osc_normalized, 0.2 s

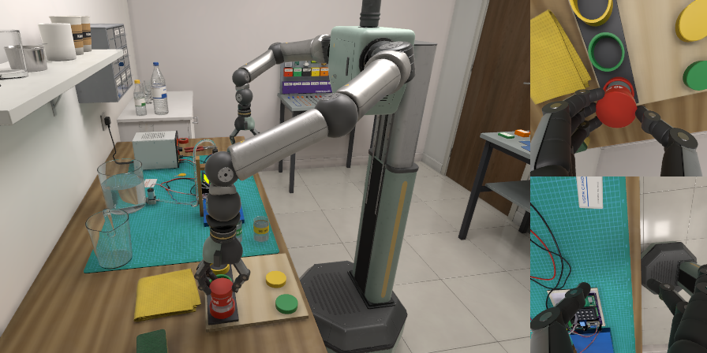R 441 -334 138, 0 0 -100, -100 1 0, 80, tips 0 -50 145, 23 102 129, 0 48 146, -23 102 130. L 597 530 99, 4 -3 -100, -94 32 -5, 51, tips 0 31 144, 23 -28 146, 0 -37 147, -23 -30 146. Base. Camera 613 1211 710, -15 -89 -42, -99 17 1

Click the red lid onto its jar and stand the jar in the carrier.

[0.000, 0.000, 0.000, 0.000, 0.000, 0.000, -0.27, 0.000, 0.000, 0.000, 0.000, 0.000, 0.000, 0.000, 0.000, 0.000, 0.000, 0.000, 0.000, 0.000, 0.000, 0.000, 0.000, 0.000, 0.000, 0.31, 0.000, 0.219, 0.087, 0.000, -0.113, 0.031, 0.000, -0.163, 0.031, 0.000, -0.125, 0.031, 0.000, 0.000, 0.000]
